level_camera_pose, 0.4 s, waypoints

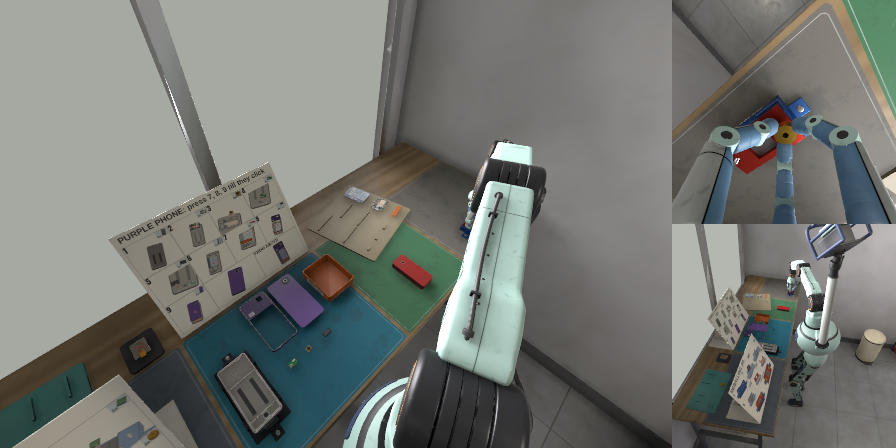R 455 721 692, 0 100 -4, -91 2 41, 19, tips 0 -16 147, 16 9 147, -15 10 146. Base. Camera 768, 0 72 69, 100 0 0
R614680423500600496409502541019t500500500i500500500m500500500 B500500500

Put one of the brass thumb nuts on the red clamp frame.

R613681423497600498480502598004t501506497i490494495m505497497
